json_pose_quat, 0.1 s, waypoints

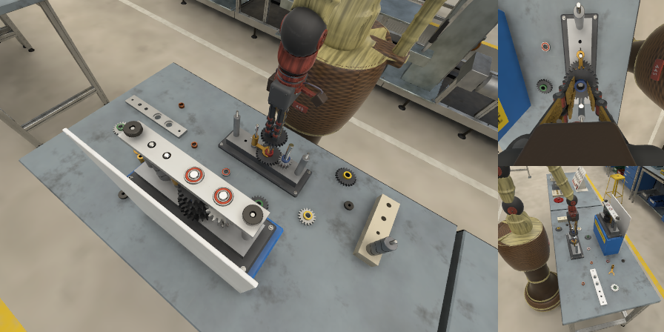R 426 15 181, 0 0 -100, -100 -2 0, 26. Base. Camera 839 164 675, -46 -24 -86, -58 81 8
{"arm": {"position": [0.426, 0.015, 0.181], "rotation": [0.000, 0.713, -0.701, -0.001], "gripper": 0.026}, "base": [0.000, 0.000, 0.000]}

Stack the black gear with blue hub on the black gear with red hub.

{"arm": {"position": [0.425, 0.014, 0.140], "gripper": 0.000}, "base": [0.001, 0.000, -0.001]}
